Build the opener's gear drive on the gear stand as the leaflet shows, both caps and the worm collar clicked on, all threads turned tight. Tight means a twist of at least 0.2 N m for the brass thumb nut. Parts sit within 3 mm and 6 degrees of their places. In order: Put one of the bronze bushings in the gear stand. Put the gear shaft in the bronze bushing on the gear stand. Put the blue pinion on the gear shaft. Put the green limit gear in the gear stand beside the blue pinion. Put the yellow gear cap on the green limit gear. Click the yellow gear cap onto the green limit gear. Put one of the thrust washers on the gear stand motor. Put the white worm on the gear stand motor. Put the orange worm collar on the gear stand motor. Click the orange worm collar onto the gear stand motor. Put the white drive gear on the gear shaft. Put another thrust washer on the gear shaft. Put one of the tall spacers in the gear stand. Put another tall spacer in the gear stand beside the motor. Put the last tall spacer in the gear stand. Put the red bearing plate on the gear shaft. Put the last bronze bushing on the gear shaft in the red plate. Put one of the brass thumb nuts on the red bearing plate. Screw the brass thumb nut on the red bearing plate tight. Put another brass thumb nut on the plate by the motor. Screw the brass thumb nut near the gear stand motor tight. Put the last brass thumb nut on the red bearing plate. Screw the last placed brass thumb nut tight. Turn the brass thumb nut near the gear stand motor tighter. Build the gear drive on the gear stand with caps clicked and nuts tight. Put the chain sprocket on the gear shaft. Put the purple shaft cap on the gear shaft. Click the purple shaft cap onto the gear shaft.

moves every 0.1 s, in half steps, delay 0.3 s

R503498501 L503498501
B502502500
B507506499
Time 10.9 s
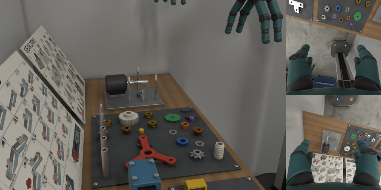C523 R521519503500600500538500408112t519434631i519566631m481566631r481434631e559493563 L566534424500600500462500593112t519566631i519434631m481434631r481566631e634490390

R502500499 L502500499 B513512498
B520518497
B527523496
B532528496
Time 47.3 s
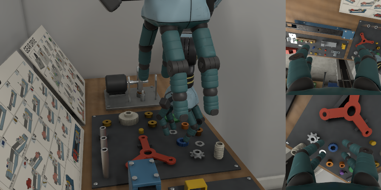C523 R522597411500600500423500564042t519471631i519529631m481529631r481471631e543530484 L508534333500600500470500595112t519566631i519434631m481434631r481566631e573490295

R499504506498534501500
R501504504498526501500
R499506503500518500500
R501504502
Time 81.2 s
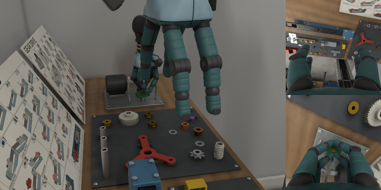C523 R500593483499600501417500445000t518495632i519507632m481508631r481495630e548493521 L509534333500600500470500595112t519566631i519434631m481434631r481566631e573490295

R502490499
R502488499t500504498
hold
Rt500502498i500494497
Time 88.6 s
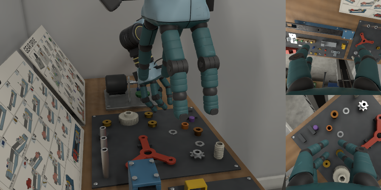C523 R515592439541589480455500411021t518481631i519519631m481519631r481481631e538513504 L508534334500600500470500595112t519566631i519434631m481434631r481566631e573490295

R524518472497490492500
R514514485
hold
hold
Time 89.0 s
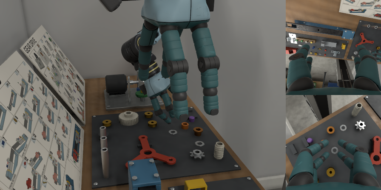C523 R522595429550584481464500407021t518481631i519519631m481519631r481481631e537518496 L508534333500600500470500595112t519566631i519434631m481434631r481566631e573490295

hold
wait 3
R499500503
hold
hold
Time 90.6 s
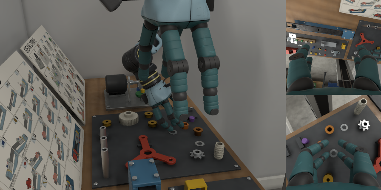C523 R522601429551584481465500406021t518481631i519519631m481519631r481481631e537521493 L508534333500600500470500595112t519566631i519434631m481434631r481566631e573490295

hold
hold
Rt500505500i500495500m500495500r500505500
hold
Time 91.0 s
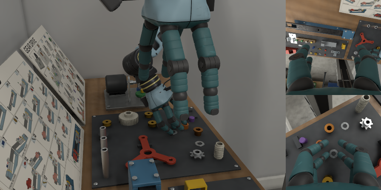C523 R522603429551584481465500406021t518481631i519519631m481519631r481481631e537522492 L508534333500600500470500595112t519566631i519434631m481434631r481566631e573490295

Rm500495500r500506500
Rt500505500i500495500m500495500r500506500
Rt500505500i500495500m500495500r500506500
Rm500495500r500506500
Rt500505500i500495500m500495500r500507499
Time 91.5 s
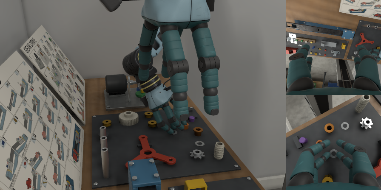C523 R522603429551584482465500406012t518486631i519514631m481515631r481485631e537521492 L508534333500600500470500595112t519566631i519434631m481434631r481566631e573490295

Rt500505500i500495500m500495500r500507499
Rt500505500i500495500m500499499r500502499
Rt500501500i500499500m500497499r500505499
Rt500503498i500495497m500492496r500510496
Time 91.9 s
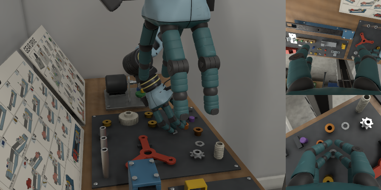C523 R522602429551584482465501406000t518493631i519508631m481511632r481487632e537521492 L508534334500600500470500595112t519566631i519434631m481434631r481566631e573490295

Rt500502498i500496497m500493497r500509497
Rt500504497i500493496m500490495r500512495
Rt500501499i500497498m500493497r500509497
Ri500497499
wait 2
R502496499
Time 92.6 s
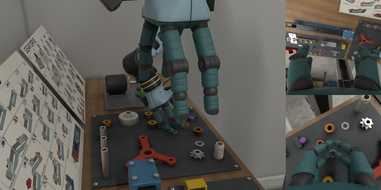C523 R522603429551584482465501406000t518494630i519507630m481511631r481487632e537521492 L508534334500600500470500595112t519566631i519434631m481434631r481566631e573490295

R502488499
R503480508501498504500
R504476524502496511500
R506478544505494518500
R508482562508492526500r500508497
R509488578510488532500
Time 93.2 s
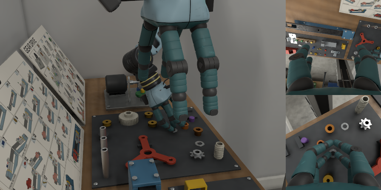C523 R522600430549585483466500406000t518493630i519507630m481511631r481487632e538520495 L508534333500600500470500595112t519566631i519434631m481434631r481566631e573490295

R511490587511486538500
R510494590511484541500
R511494587512484543500
R509496585510486544500
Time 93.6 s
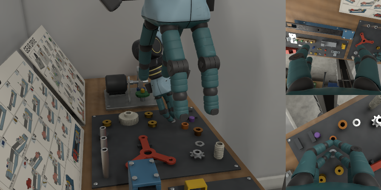C523 R523598442534594490472500404000t518493630i519507630m481511631r481487632e541513506 L508534334500600500470500595112t519566631i519434631m481434631r481566631e573490295

R511498584510486544500
R510498583507486543500
R510500583507484543500
R509500581506484544500
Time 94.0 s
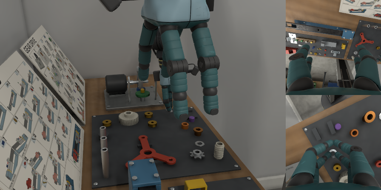C523 R524598457509600498480500402000t518493630i519507630m481511631r481487632e547502517 L508534334500600500470500595112t519566631i519434631m481434631r481566631e573490295

R509500581506484544500
R508500579504484545500
R508500579503484547500
R506502580501484545500
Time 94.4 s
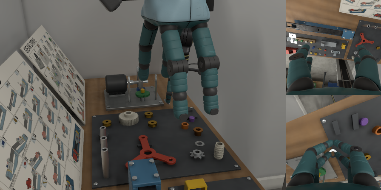C523 R524598472484599502489500401000t518493630i519507630m481511631r481487632e552491523 L508534334500600500470500595112t519566631i519434631m481434631r481566631e573490295

R506502583501484545500
R504504584500484546500
R502504585500486546500r500508497
R499502588498486547500
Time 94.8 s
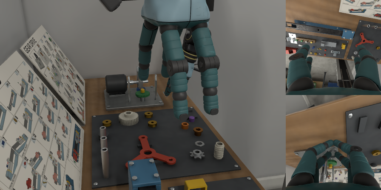C523 R525598485459591501498500400000t518493630i519507630m481511631r481487632e554484525 L508534334500600500470500595112t519566631i519434631m481434631r481566631e573490295

R494502588497484546500
R484502588495484547500
R470502581494484545500
R457502554495486539500
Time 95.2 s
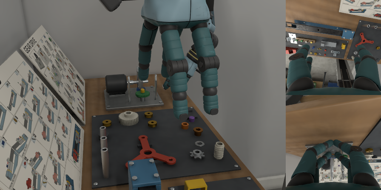C523 R524599500437577496506500400000t518493630i519507630m481511631r481487632e556484526 L508534334500600500470500595112t519566631i519434631m481434631r481566631e573490295

R446502527495488532500
R447502507497492524500
R456502499498496518500
R473500496
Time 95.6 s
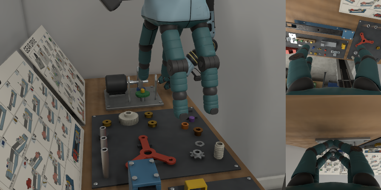C523 R517599511422561488515500401000t518493630i519507630m481511631r481487632e558490525 L508534334500600500470500595112t519566631i519434631m481434631r481566631e573490295

hold
R498498497
hold
hold
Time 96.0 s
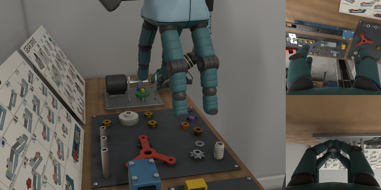C523 R511599511417554486517500401000t518493630i519507630m481511631r481487632e558493524 L508534334500600500470500595112t519566631i519434631m481434631r481566631e573490295

hold
hold
hold
R503498498
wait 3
R495498496
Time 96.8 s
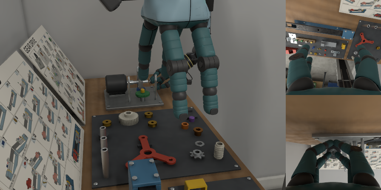C523 R511599510417554486517500401000t518493630i519507630m481511631r481487632e558493524 L508534334500600500470500595112t519566631i519434631m481434631r481566631e573490295

R487498495
R480498492
R478498493
R477498494
R479498495
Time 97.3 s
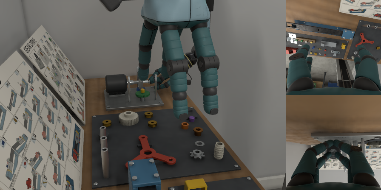C523 R509599510417554486517500401000t518493630i519507630m481511631r481487632e558493524 L508534334500600500470500595112t519566631i519434631m481434631r481566631e573490295

R485498496
hold
hold
hold
